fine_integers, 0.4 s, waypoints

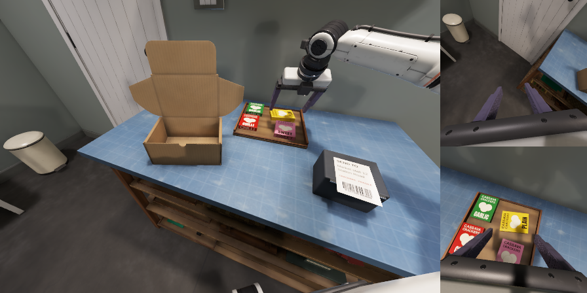R 621 -400 83, 43 -17 -89, -37 -93 0, 116. L 424 603 205, 56 -14 -82, 17 -94 28, 62. Base. Head -13 41. Camera 152 -18 353, 73 -16 -66, -22 -98 0
62113,-39960,8324,29139,-5668,7119,11600,42394,60316,20519,27774,3663,8192,6219,0,0,0,-2189,7213

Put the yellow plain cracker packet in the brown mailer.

66218,-41820,6161,29178,-5326,7293,11600,42389,60326,20504,27772,3662,8186,6219,-28,7,-2,-2187,7213
